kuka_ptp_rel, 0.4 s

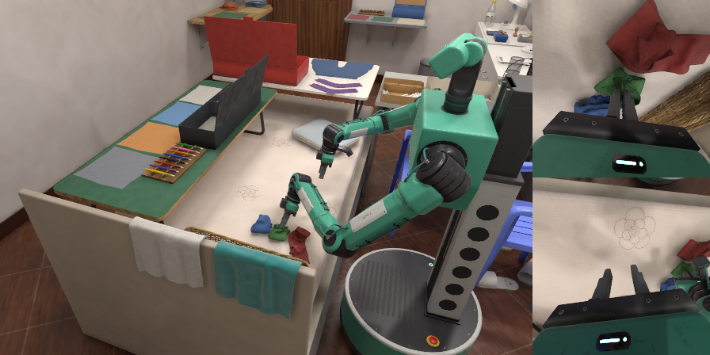R joints 35 47 -53 121 50 -93 45, 483 -218 171, 16 5 -99, -22 97 1, 35. L joints 37 4 -61 76 8 -103 70, 589 43 45, 24 40 -89, -33 89 31, 5. Torso joints 488. Base. Camera 264 1228 1150, 26 -78 -57, -95 -32 0

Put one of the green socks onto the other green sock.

L: PTP_REL {A1 0.21, A2 -0.86, A3 -0.49, A4 -1.49, A5 -0.30, A6 0.13, A7 -0.21}
L: GRIP(4.9)
